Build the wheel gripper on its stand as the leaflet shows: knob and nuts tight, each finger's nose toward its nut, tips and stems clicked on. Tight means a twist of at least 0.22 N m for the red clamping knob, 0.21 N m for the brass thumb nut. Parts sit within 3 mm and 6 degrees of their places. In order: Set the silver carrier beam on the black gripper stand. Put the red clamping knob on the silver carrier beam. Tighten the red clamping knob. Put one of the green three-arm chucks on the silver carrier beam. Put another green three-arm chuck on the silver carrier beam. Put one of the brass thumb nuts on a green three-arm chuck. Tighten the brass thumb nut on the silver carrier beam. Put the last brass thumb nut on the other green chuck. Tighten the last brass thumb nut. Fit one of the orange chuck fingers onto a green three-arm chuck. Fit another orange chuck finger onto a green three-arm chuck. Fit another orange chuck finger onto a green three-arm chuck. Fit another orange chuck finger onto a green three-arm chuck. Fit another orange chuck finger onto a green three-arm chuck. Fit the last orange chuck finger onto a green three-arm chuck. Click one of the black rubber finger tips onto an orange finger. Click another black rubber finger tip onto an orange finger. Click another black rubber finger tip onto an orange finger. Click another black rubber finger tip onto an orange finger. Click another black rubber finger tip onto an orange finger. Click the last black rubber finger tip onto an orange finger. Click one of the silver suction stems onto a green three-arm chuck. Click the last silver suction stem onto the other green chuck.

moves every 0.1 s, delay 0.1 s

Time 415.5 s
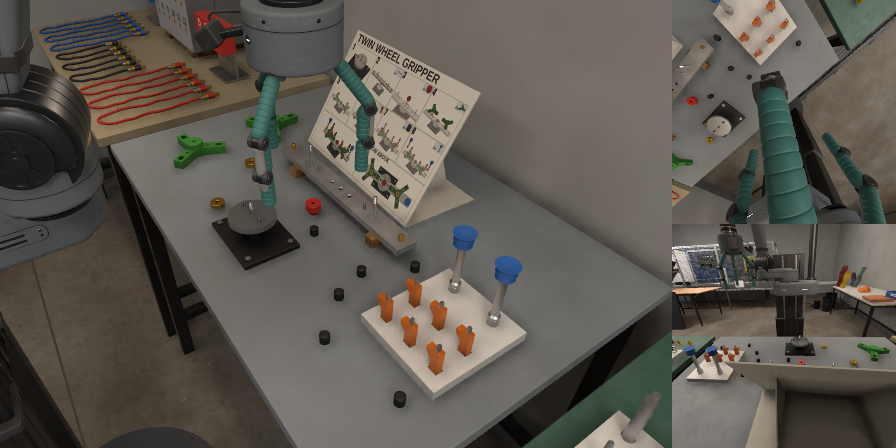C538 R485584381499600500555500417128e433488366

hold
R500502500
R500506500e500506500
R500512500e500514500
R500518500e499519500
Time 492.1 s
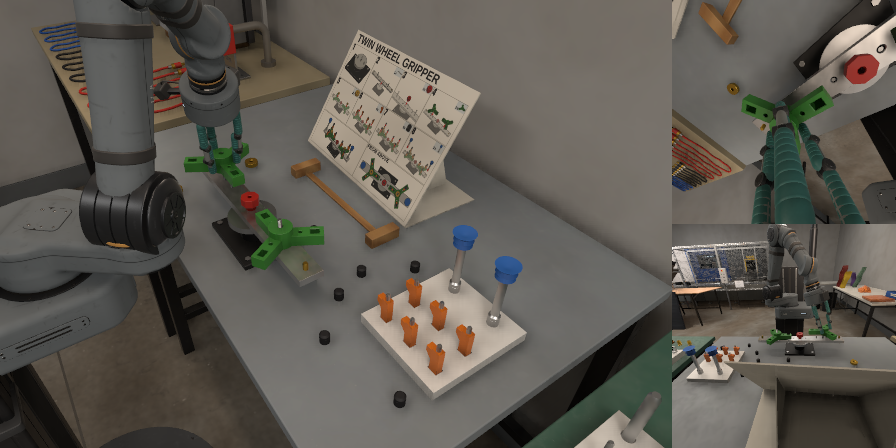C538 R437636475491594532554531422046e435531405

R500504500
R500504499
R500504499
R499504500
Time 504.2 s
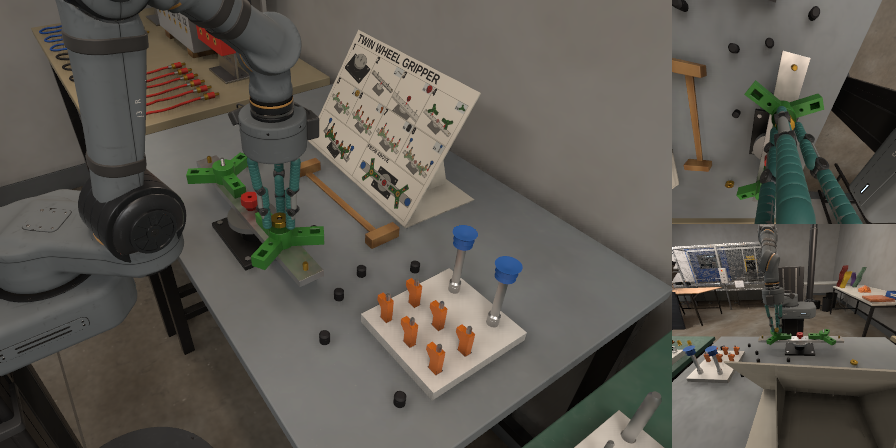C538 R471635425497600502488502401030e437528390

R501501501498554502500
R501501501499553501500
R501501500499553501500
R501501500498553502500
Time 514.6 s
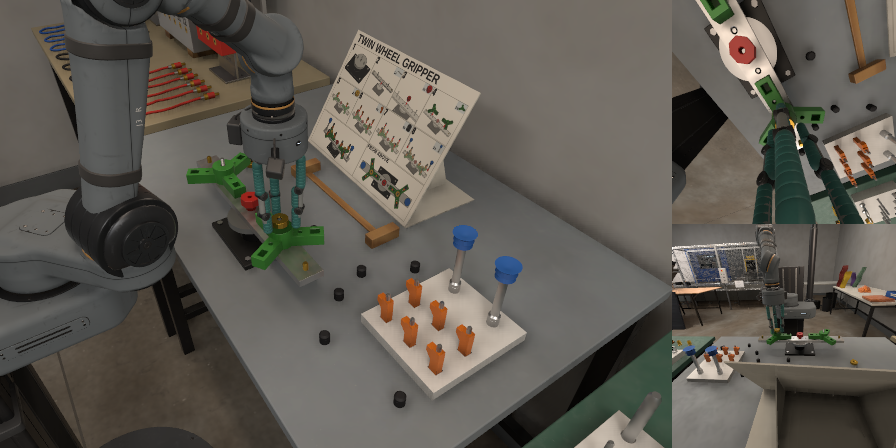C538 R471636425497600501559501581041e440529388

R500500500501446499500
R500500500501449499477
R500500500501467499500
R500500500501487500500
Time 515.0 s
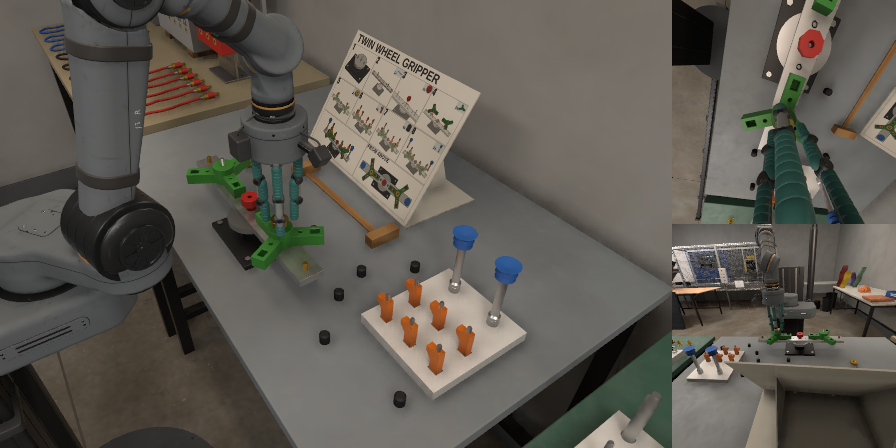C538 R471636425497600501482498598041e440530388

hold
hold
hold
hold
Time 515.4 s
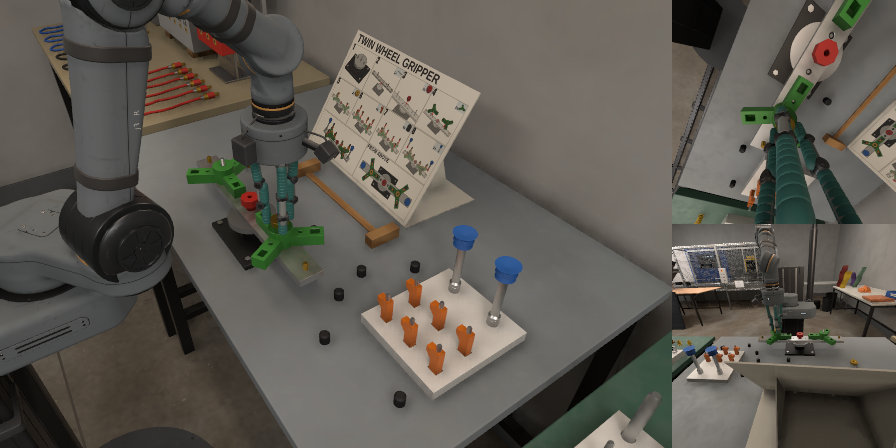C538 R471636425496600502471497596031e440530388

R501500501499524500500
R501500501499547500500
R501500501499555501500
R501500501498555502500e502502500
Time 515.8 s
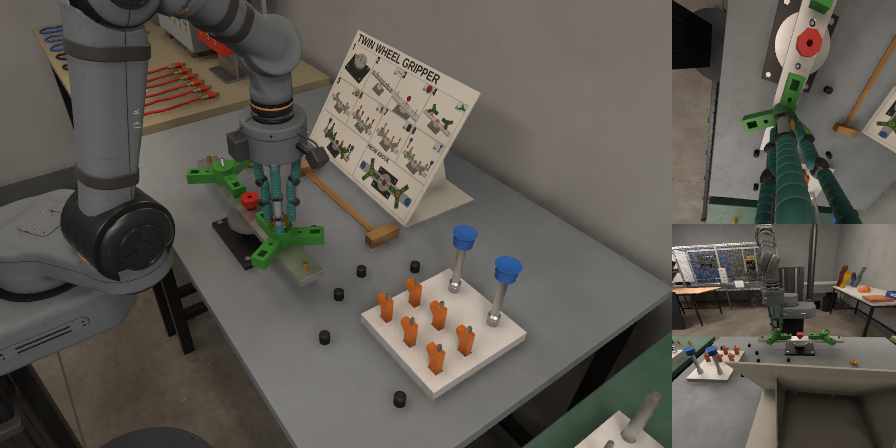C538 R471636425497600502505498600030e440529388

R501500501498555502500
R501500501499556502500
R501500501499556501500
R501500501499555502500
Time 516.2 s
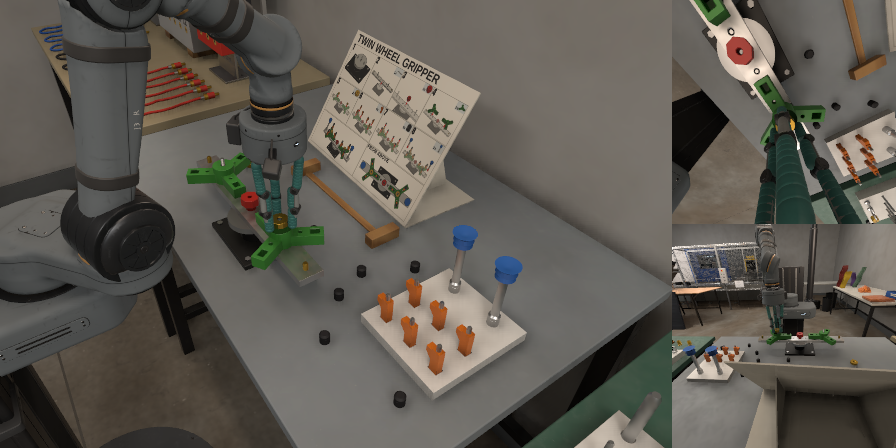C538 R471636425497600501577501564030e440530388

R501500501499555502500
R501500501499556502500
R501500501498556501500
R501500501498556501500
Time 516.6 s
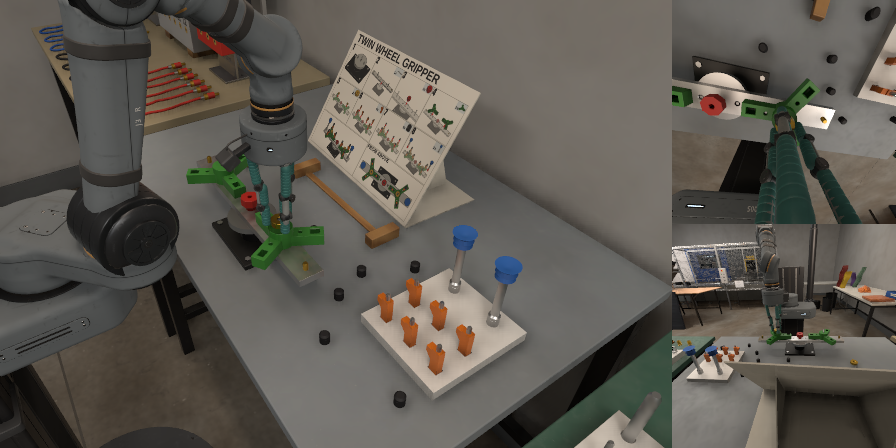C538 R471636425497600502599503486030e439529388

R501500501499556502500
R501500501499555502500
R501500501498555501500
R501500501498556501500
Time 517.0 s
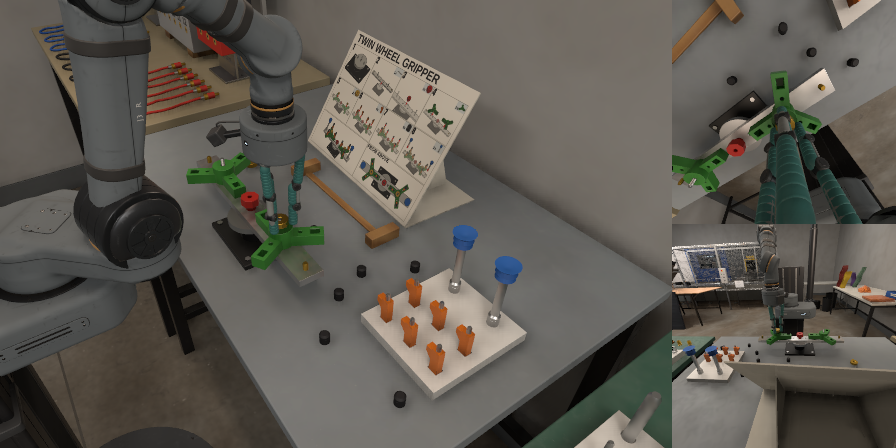C538 R471636425497600502556503417030e439529390

R501500501498556501500e501500502
R501500501499555502500
R501500501499555502500
R501500501499556502500
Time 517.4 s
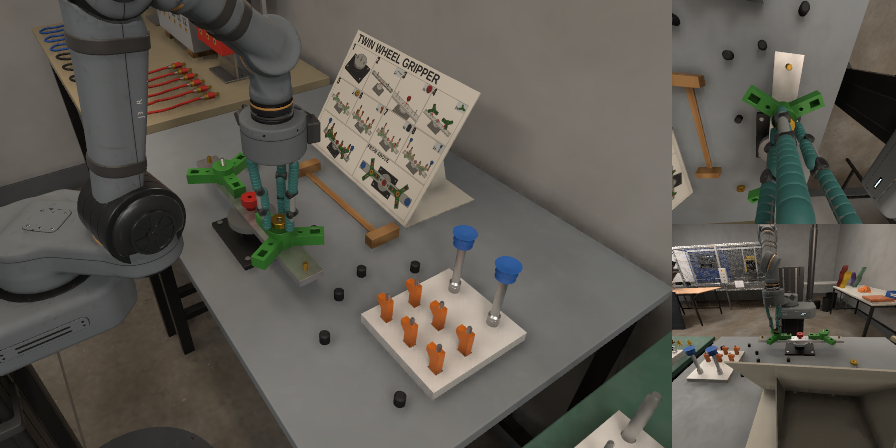C538 R471636425497600501476501403030e438529391

R501500501498556501500
R501500501498555501500
R501500501498555501500
R501500501499556501500
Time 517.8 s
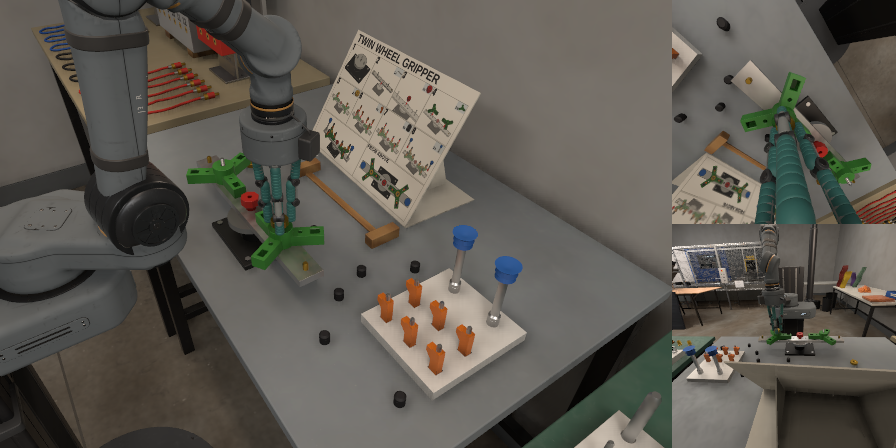C538 R471636425497600501412498452030e437528393

R501500501499556501500
R501500500498555502500
R501500500498555502500e500500507
R501500500498552501500
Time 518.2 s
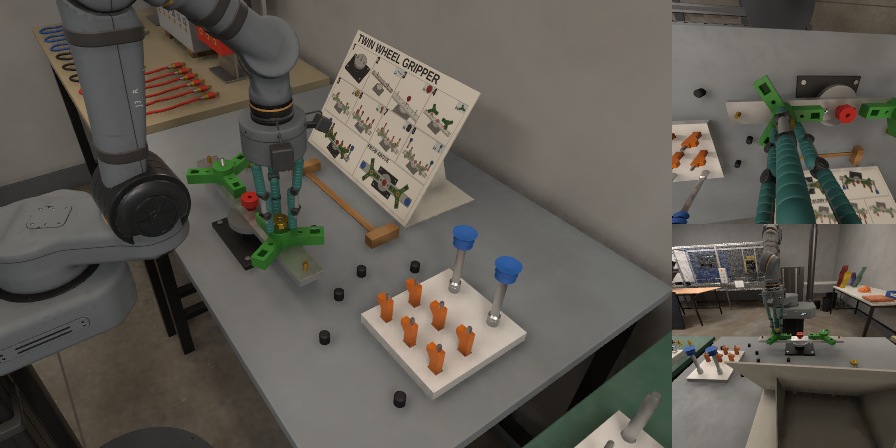C538 R471636425497600502406497533030e434528396

R501500500499533501500
R501500500499513501515
R501500500499502501511
R501500500500494500500
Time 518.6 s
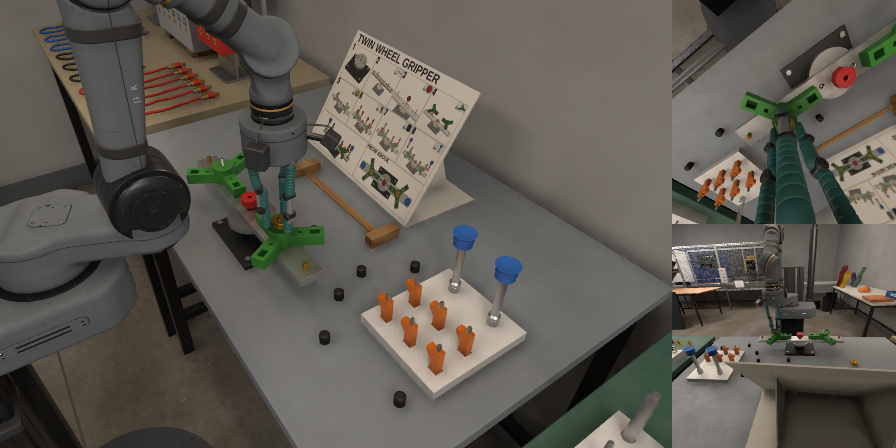C538 R471636425497600502434497575030e433528397

R500500500500475500500
R499500500501456499500
R500500500502447499500
R500500500502446499500
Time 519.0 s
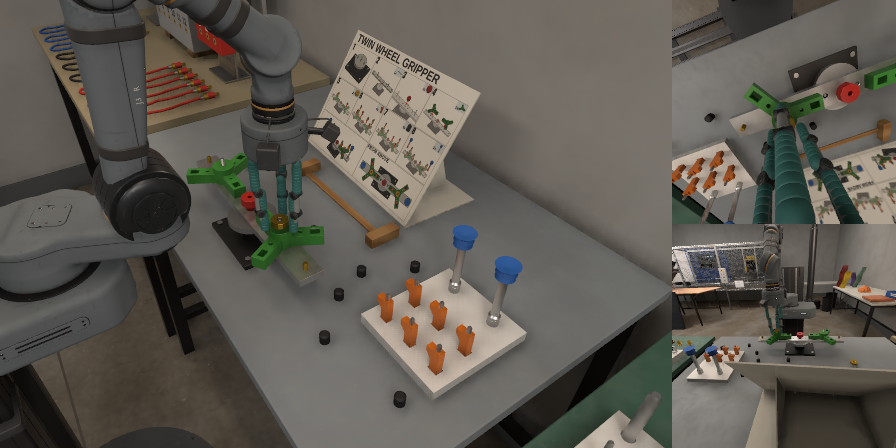C538 R471636425497600501412497547041e434528396

R500500500501446499500
R500500500501446499500
R500500500502445500500
R500500500502445500500
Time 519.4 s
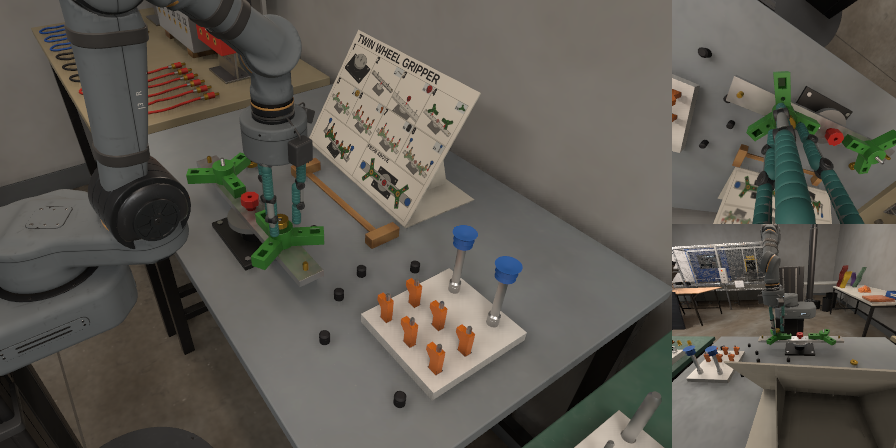C538 R471636425497600501406498467041e436528394

R500500500502446499500
R500500500502446499500
R500500500502446499500
R500500500501446499500
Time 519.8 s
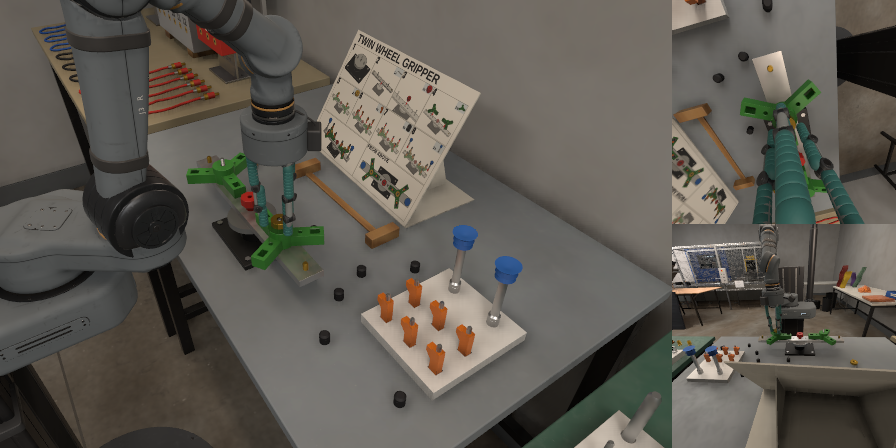C538 R471636425497600501461500408041e438528392

R500500500501445499500
R500500500502445500500
R500500500502446500500
R500500500502446499500
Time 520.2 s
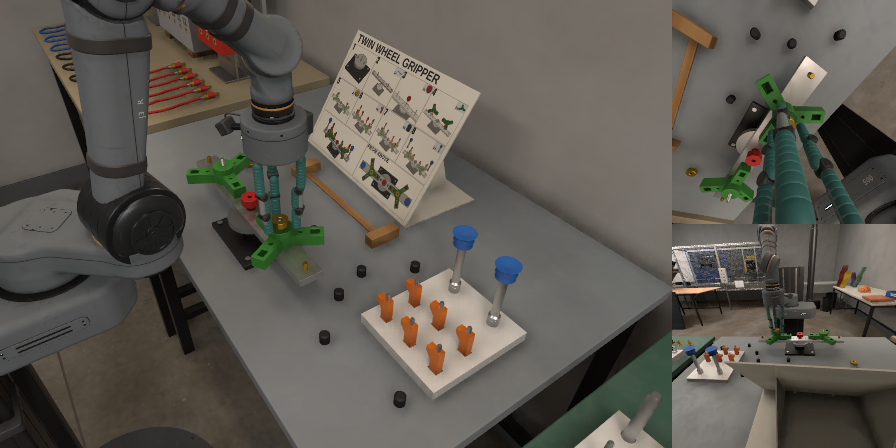C538 R471636425497600501542503409041e439529390

R500500500501446499500
R500500500501446499500
R500500500502445499500
R500500500502445499500
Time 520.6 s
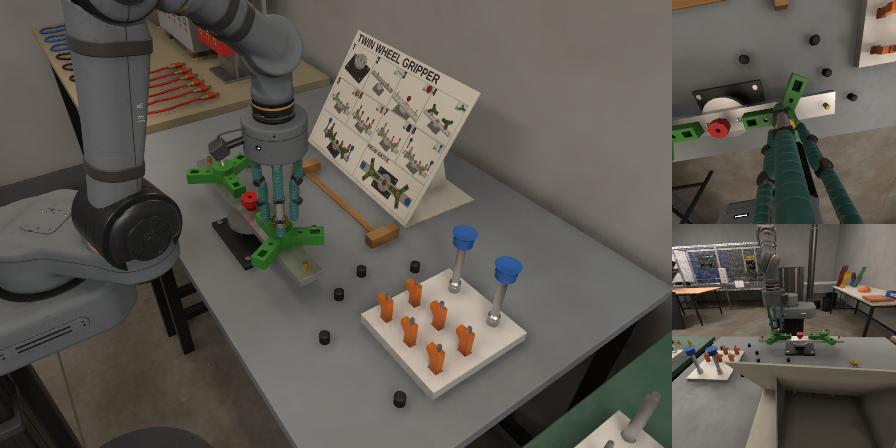C538 R471636425497600501595503469041e440529389

R500500500501446499500
R500500501501446499500
R500500501502446499500
R500500500502446499500
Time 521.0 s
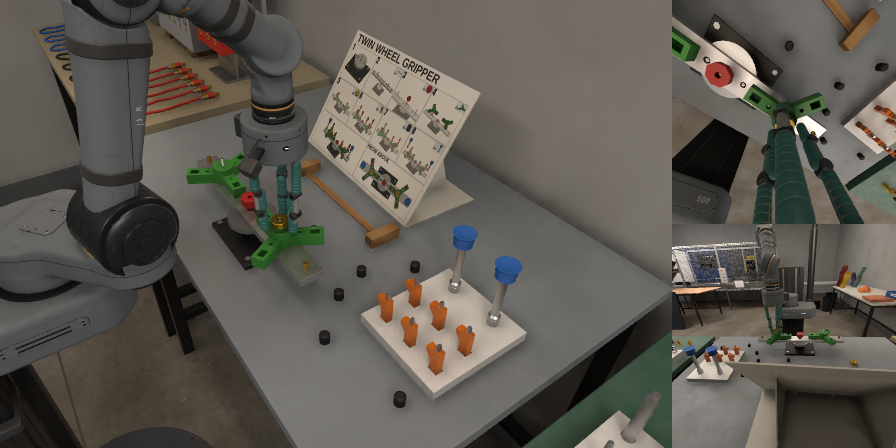C538 R471636425497600501587502550041e440529389

R500500499501446499500
R500500500501445499500
R500500500501445499500
R500500500502449499477
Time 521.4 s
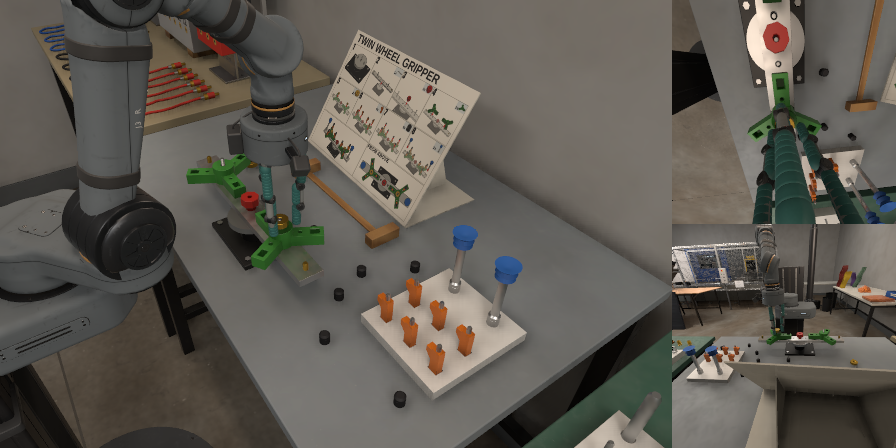C538 R471636425497600501522499598041e440530388

R500500500501468500500
R500500500500488500500
hold
hold
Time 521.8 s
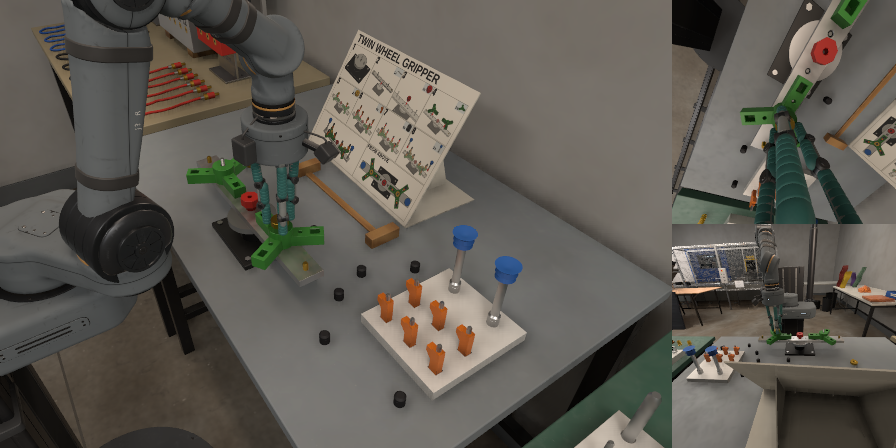C538 R471636425496600501472498596031e441530388

R501500501500523500500
R501500501499546500500
R501500501499555501500
R501500501499556501500e501501499
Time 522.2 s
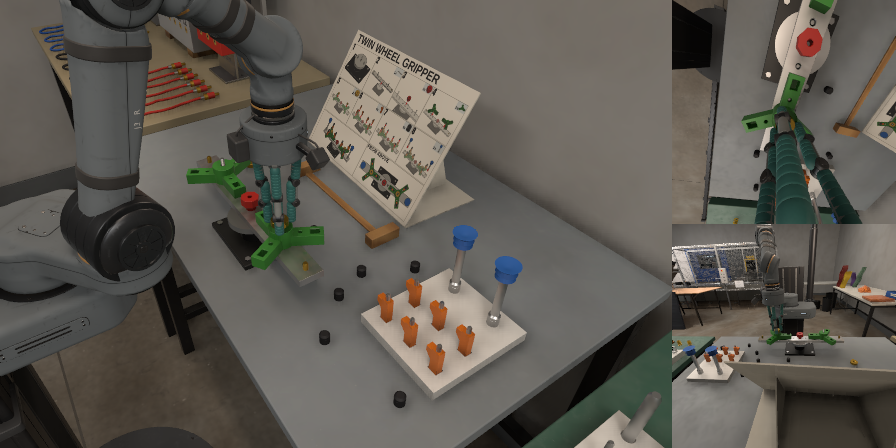C538 R471636425497600501505499600030e440530388

R501500501499556502500
R501500501499555502500
R501500501498555502500
R501500501498555502500
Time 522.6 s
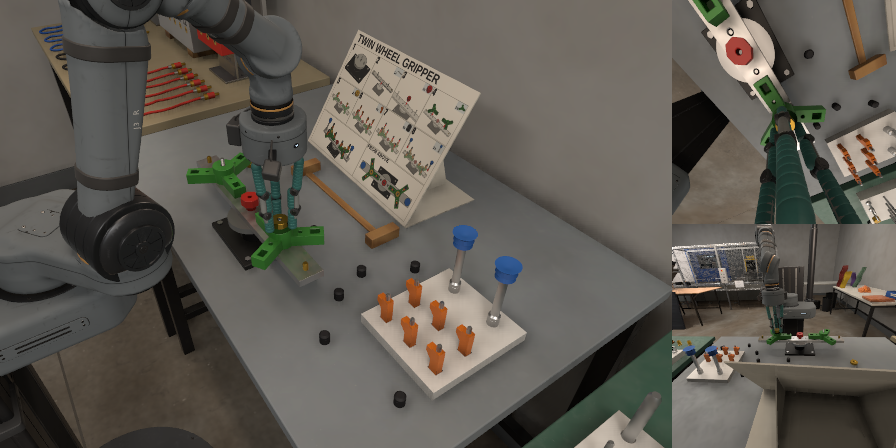C538 R471636425497600502577501564030e440530388

R501500501499556501500
R501500501499556501500
R501500501499555501500
R501500501498555502500
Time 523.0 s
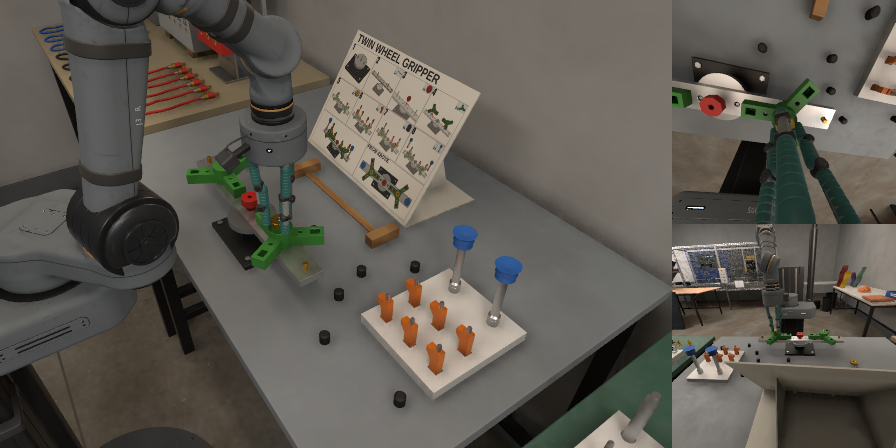C538 R471636425497600502599503486030e440529389

R501500501498555502500
R501500501499556501500
R501500501499556501500
R501500501498555501500e501500501
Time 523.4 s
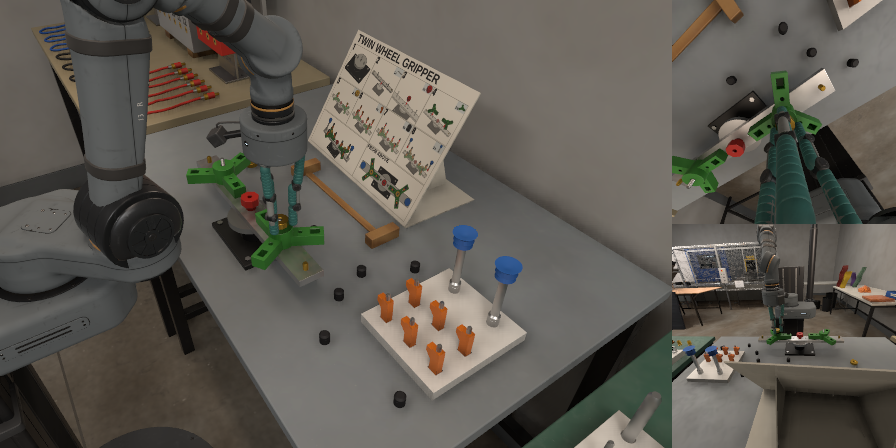C538 R471636425497600502556503417030e439529390

R501500501498555502500
R501500501499555502500
R501500501499555501500
R501500501499555501500
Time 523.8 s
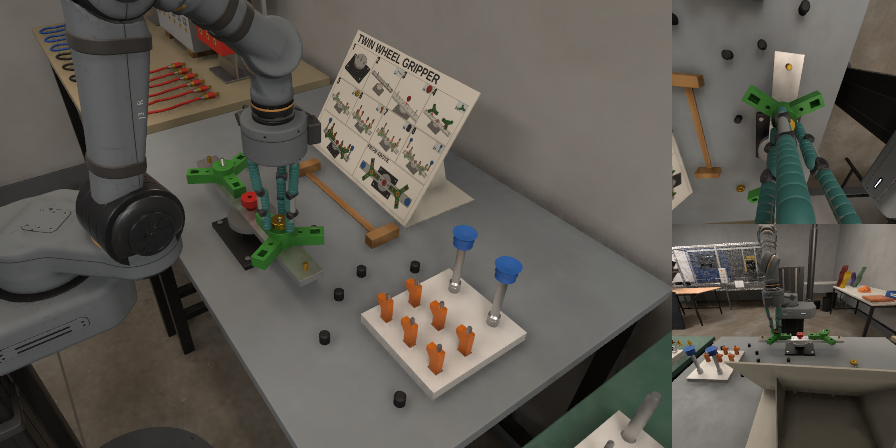C538 R471636425497600501476501403030e439529391

R501500501498556501500
R501500501498555502500
R501500501498555502500
R501500501498555501500
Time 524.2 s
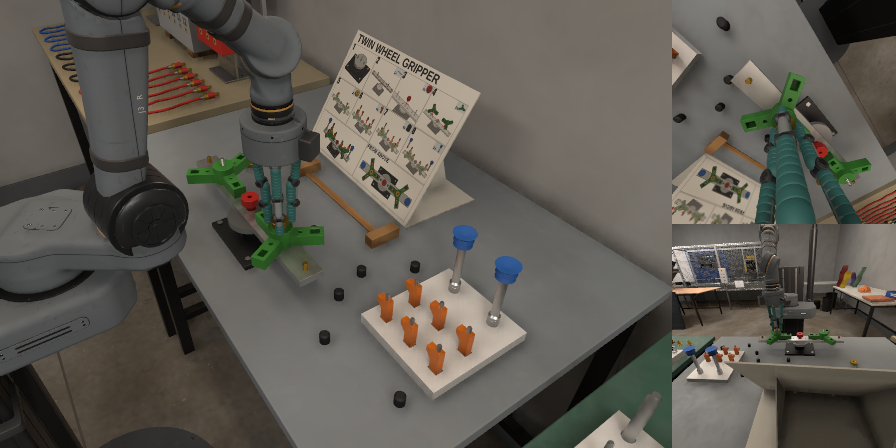C538 R471636425497600502412498452030e437528393

R501500501498555501500
R501500500498555501500
R501500500498556501500
R501500500498552501500e498500505
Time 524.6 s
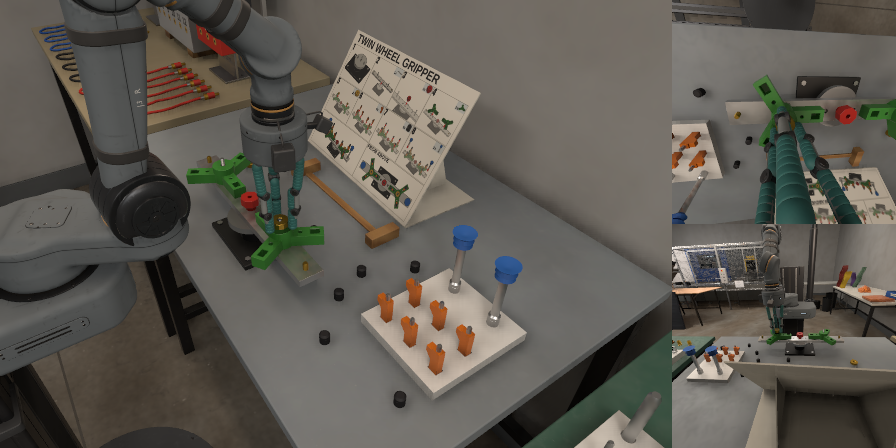C538 R471636425497600502405496532030e435528396

R501500500499532501500
R501500500499512501514
R501500500499502501511
R501500500500495500500
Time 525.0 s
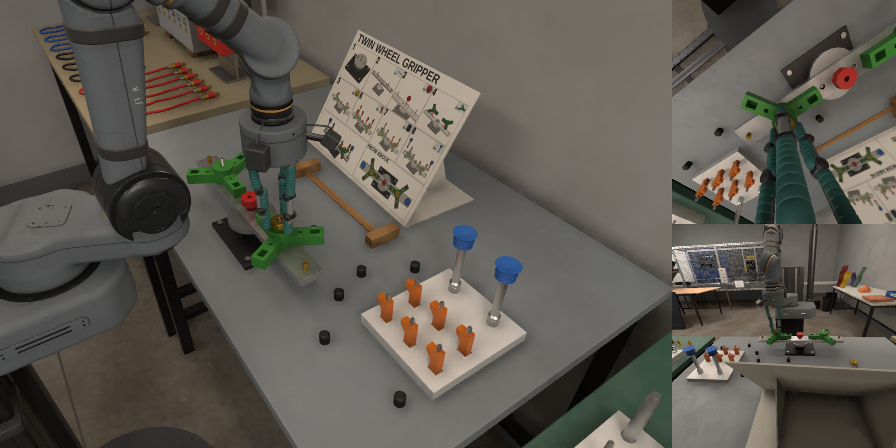C538 R471636425497600502433497574030e434528397

R500501500501476500500
R499500500501457500500
R500500500501449499500
R501500500502447499500
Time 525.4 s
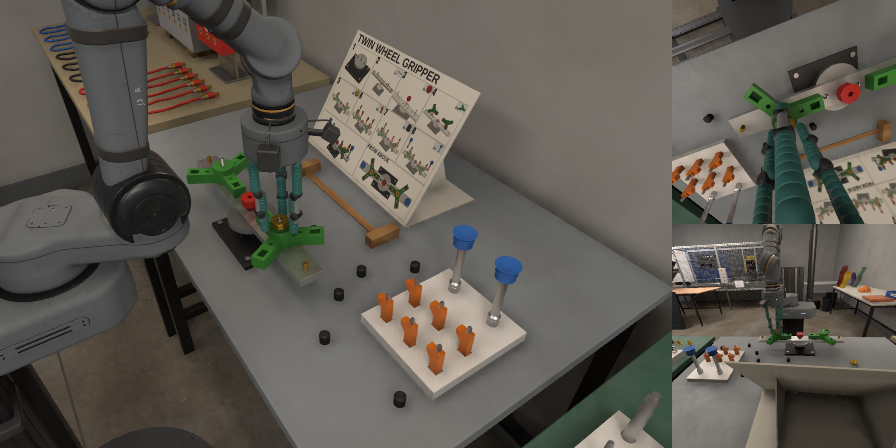C538 R471637425496600501412496547041e436528396

R500500500502447499500
R499500500502447499500
R500500500502447499500
R500500500501447499500
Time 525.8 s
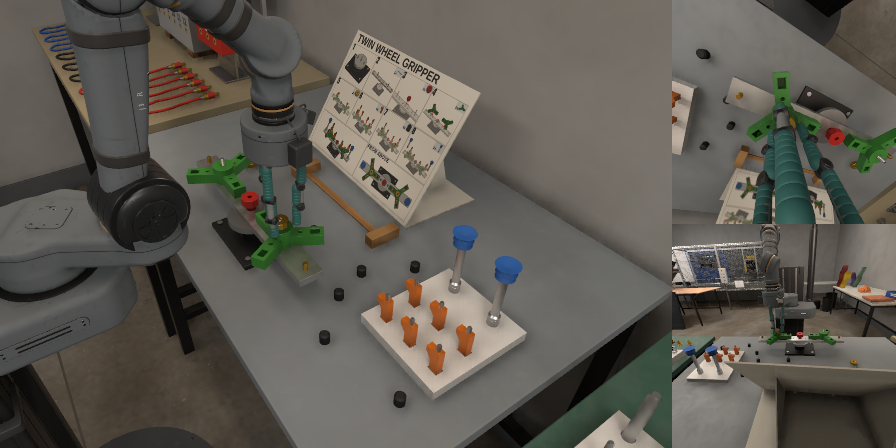C538 R471637425497600501405498469041e437528394

R500500500501447499500
R500500500502447500500
R500500500502447500500
R500500500502447499500
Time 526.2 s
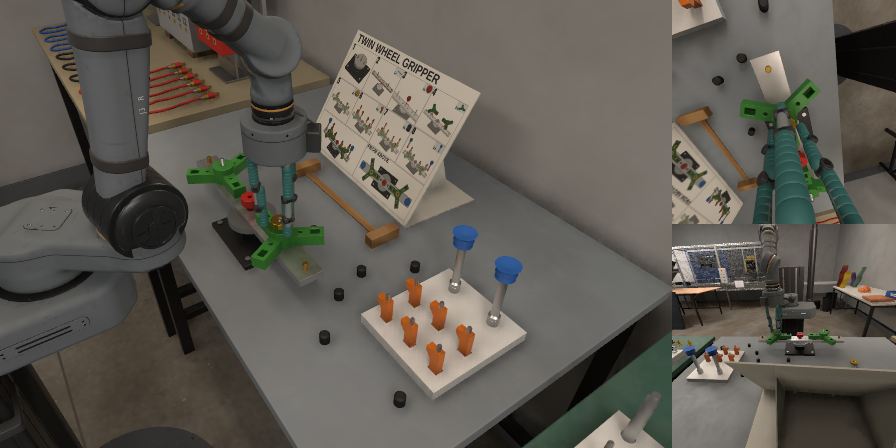C538 R471637425497600501457500410041e438528392

R500500500502447499500
R500500500501447499500
R500500500501447499500
R500500500501451499477
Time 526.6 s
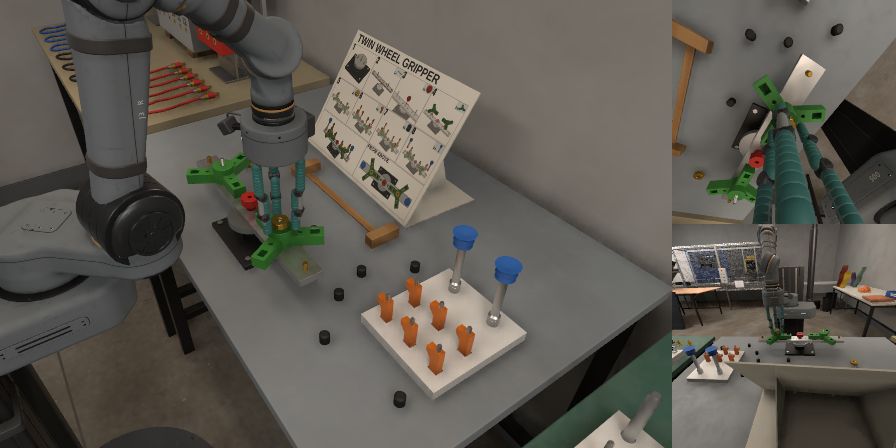C538 R471637425497600501536502407041e439529390

R500500500501469500500
R500500500501488500500
R500500500500497500500
hold
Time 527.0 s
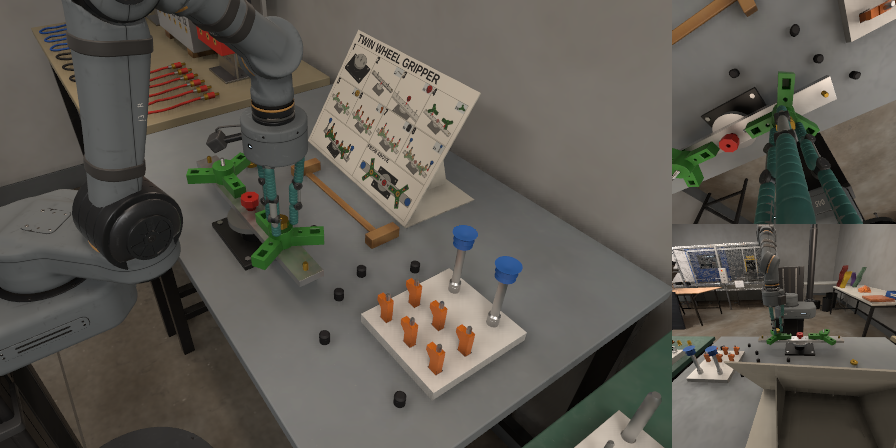C538 R471637425497600501576503435031e439529390

hold
hold
hold
R501500501500521501500
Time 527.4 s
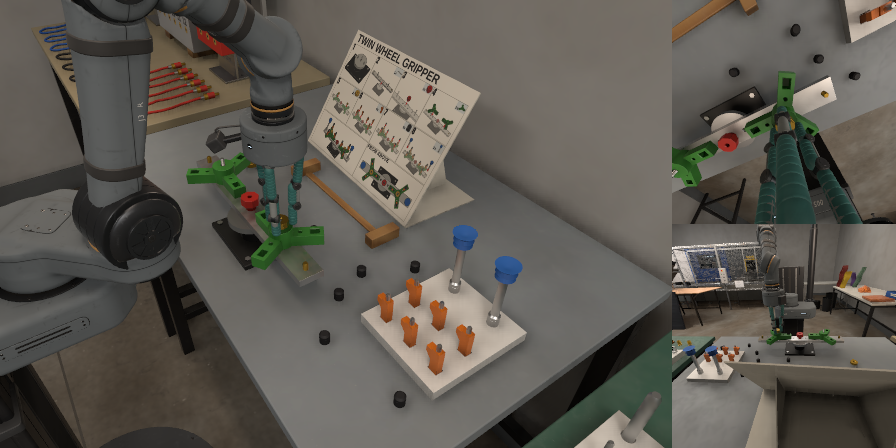C538 R471637425497600501576503435030e439529390

R501500501500541501500
R501500501499548501500e500500499
R501500501499548501500
R501500501499549501500
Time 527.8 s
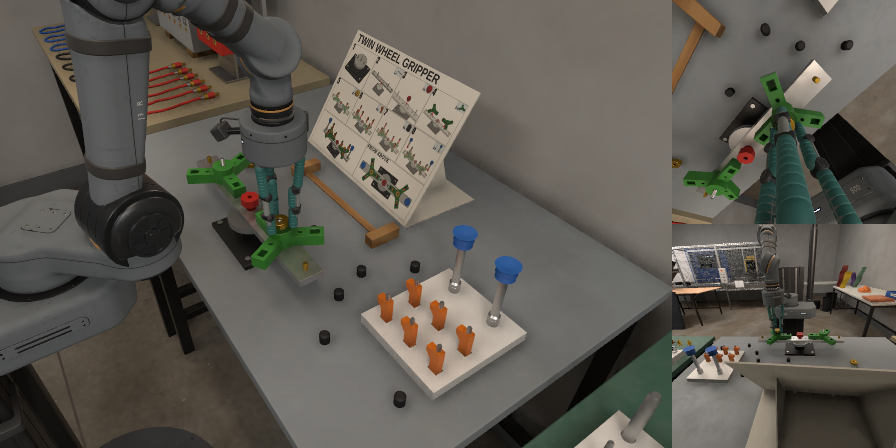C538 R471637425497600501537502407030e439529390

R501500501499549501500
R501500501499549502500
R501500501499549502500
R501500501498549501500
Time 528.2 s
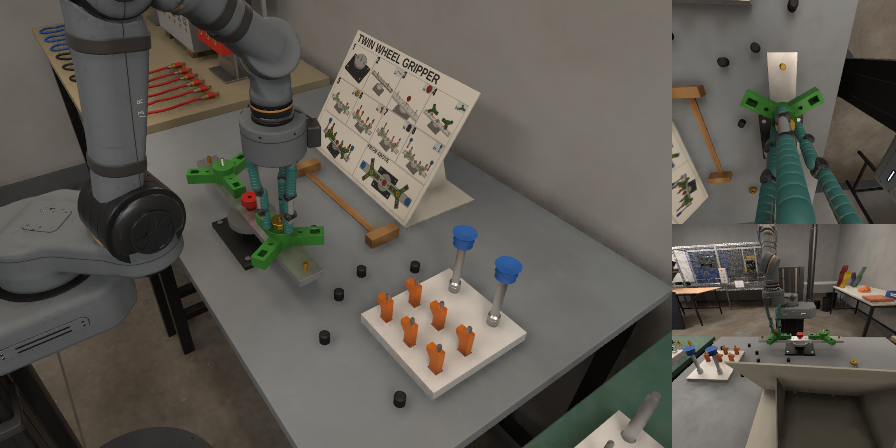C538 R471637425497600502466501406030e438529391

R501500501498547501500
R501500501499536501500
R501500501499525501500
R501500501499520501500
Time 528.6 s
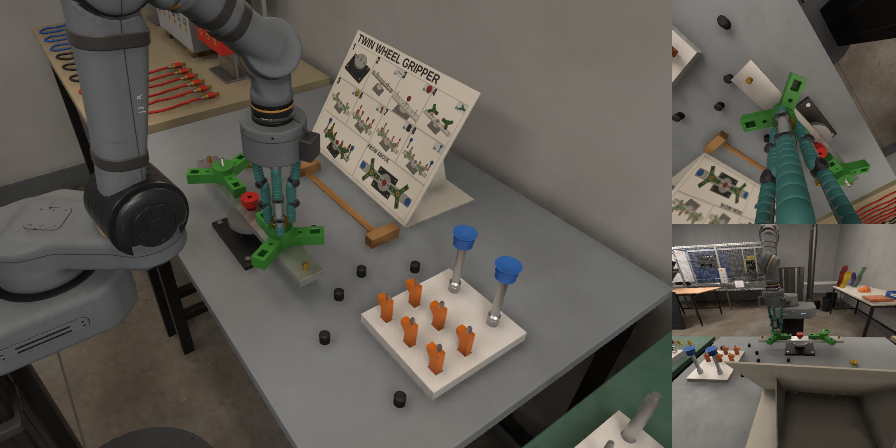C538 R471637425497600502416498446030e437528393

R501500501499519500500
R501500501499519500500
R501500501499519500500
R501500501500518501500
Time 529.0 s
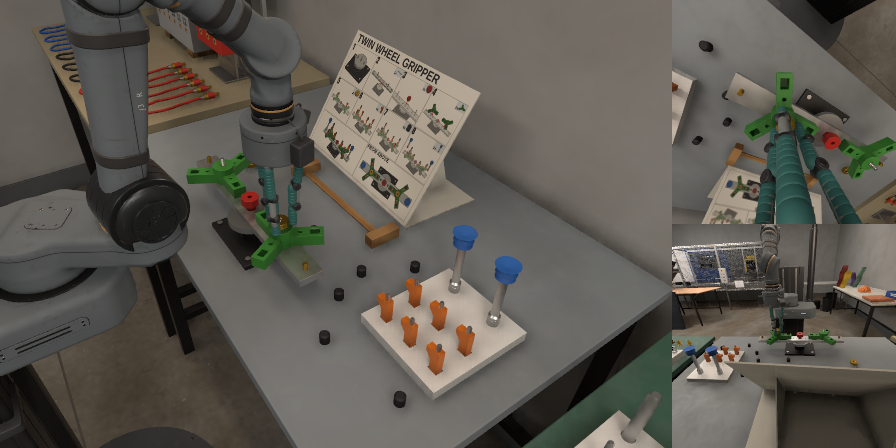C538 R471637425497600501404497473030e437528394

R501500500500517501500e502500499
R501500501499511500500
hold
R501500501500501501500
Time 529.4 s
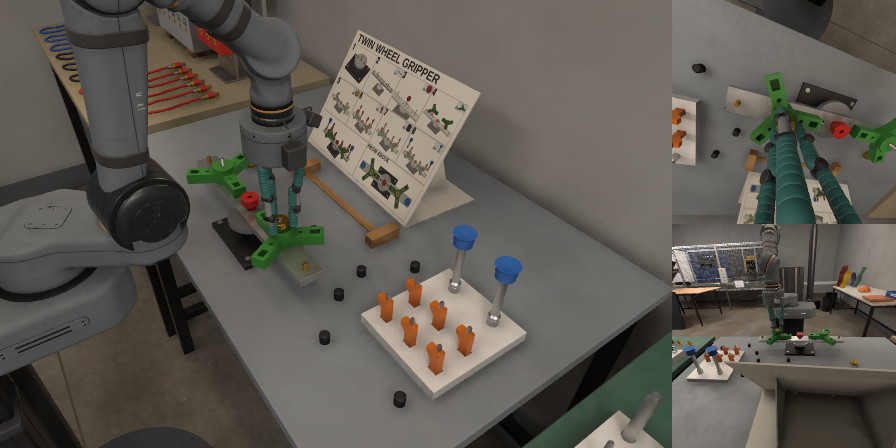C538 R471637425497600502400497495030e437528394

hold
hold
R501500501500505500500
R501500500500511500500
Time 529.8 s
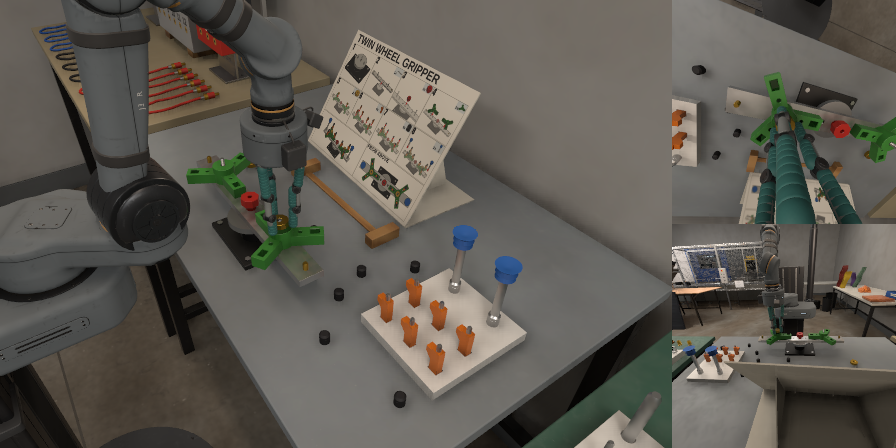C538 R471637425497600501400497496030e437528394

R501500500500513500500
R501500501500513500500
R501500501499513501500
R501500501499512501500
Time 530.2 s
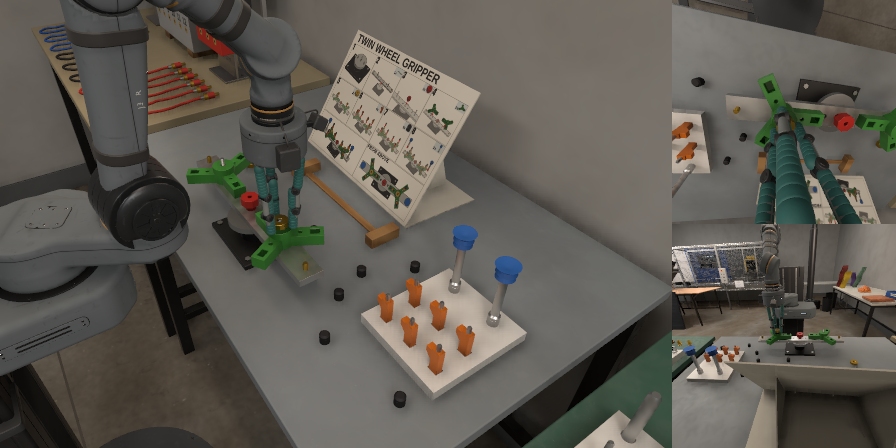C538 R471637425497600502401497512030e436528394

R501500500500508500500
hold
hold
hold
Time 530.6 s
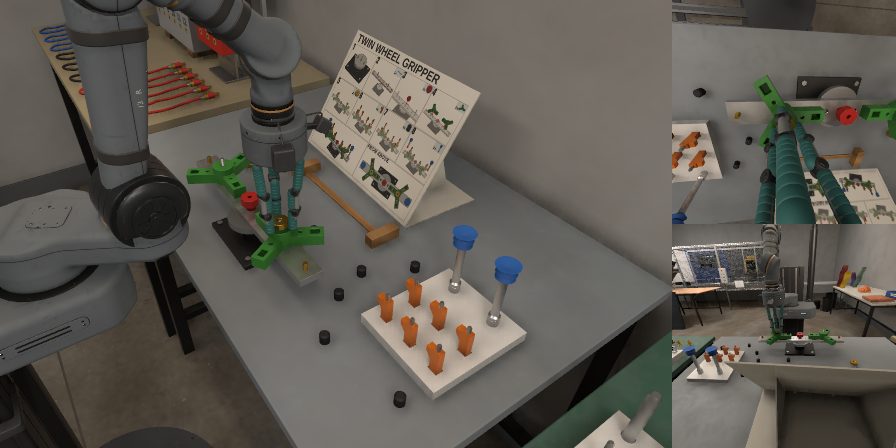C538 R471637425497600501403497522030e436528395

hold
R501500501500504500500
R501500501500507500500
R501500501500508500500
R501500501500508500500
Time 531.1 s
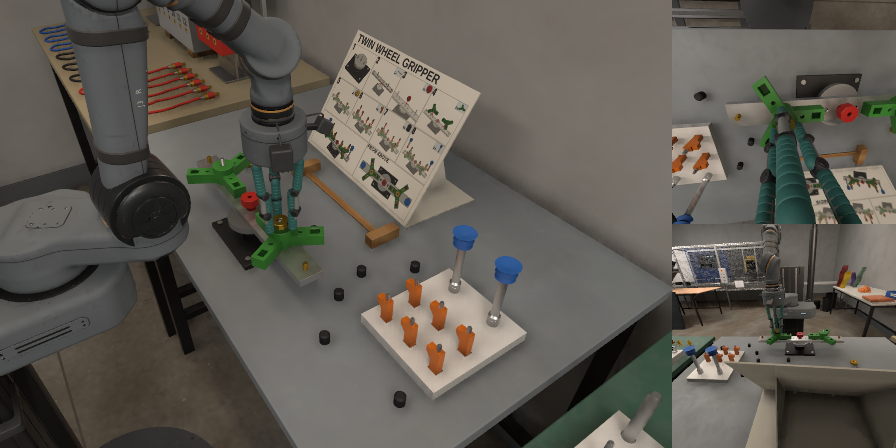C538 R471637425497600501404497528030e436528395

hold
hold
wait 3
R501500501500502500515
R501500501500502500511
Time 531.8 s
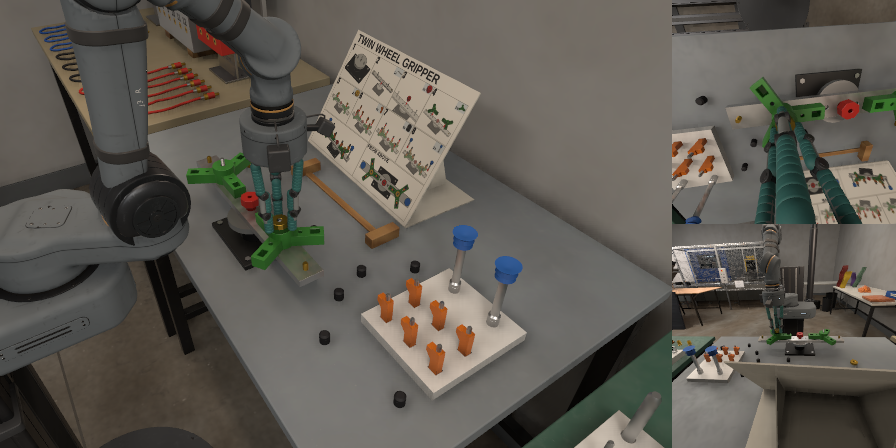C538 R471637425497600501405497532030e436528396

hold
hold
hold
hold
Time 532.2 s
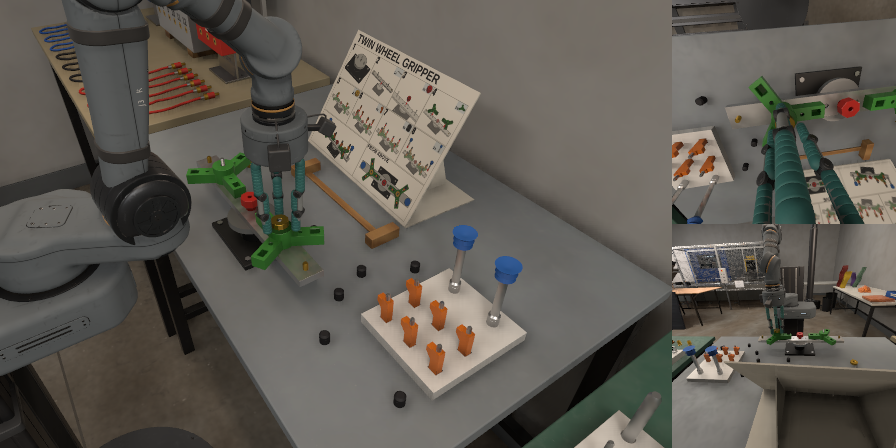C538 R471637425497600501406497534041e436528396

R500496499
R500491499
R499484504500498500500
R496476511500494500500
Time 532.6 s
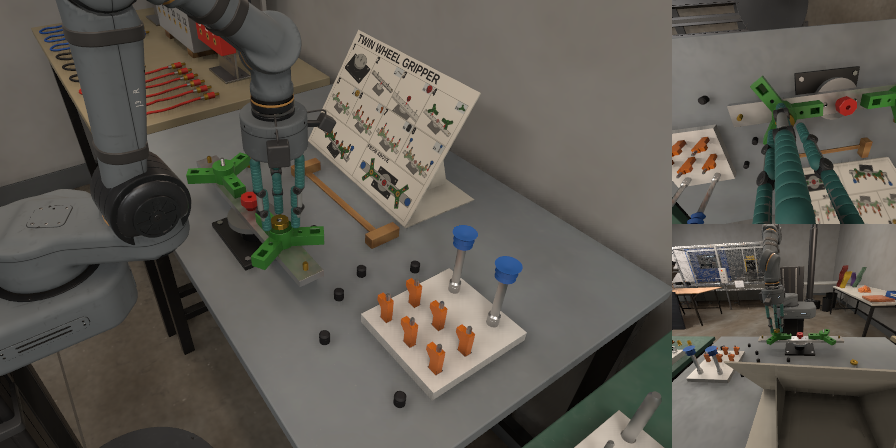C538 R471634425497600501406497534041e434528395

R493476525500484500500
R488483541501470500500
R484492554501459500504
R482499560500453499500
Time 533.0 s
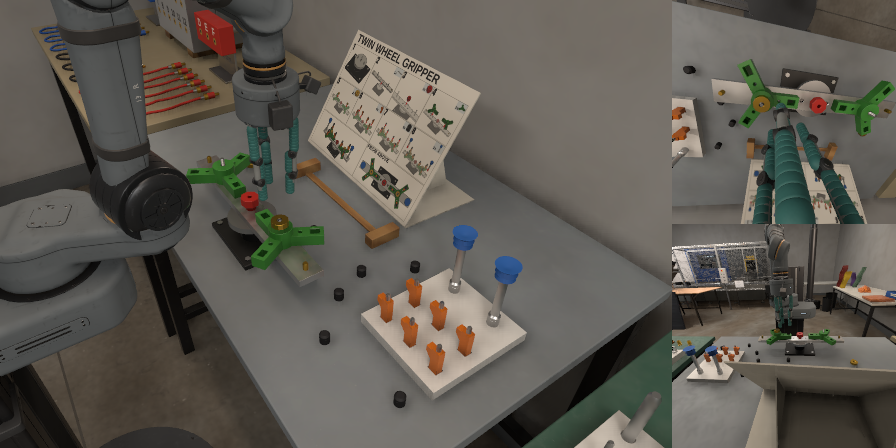C538 R468625439497600502400497501041e432528397

R481504562501451499500
R481507561502451499500
R482509561502451499500
R482510561502451499500
